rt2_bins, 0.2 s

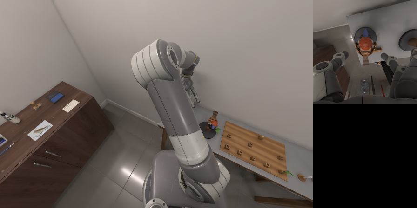R 572 28 1049, -2 1 -100, -62 -78 0, 96, tips 0 -60 176, 30 124 157, 0 58 178, -30 123 158. Base. Camera 12 162 1719, 57 4 -82, 7 -100 0

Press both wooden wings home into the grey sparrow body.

0 129 126 121 122 129 139 94 128 128 128 128 128 128 128 128 128 128 128 128 128 128 128
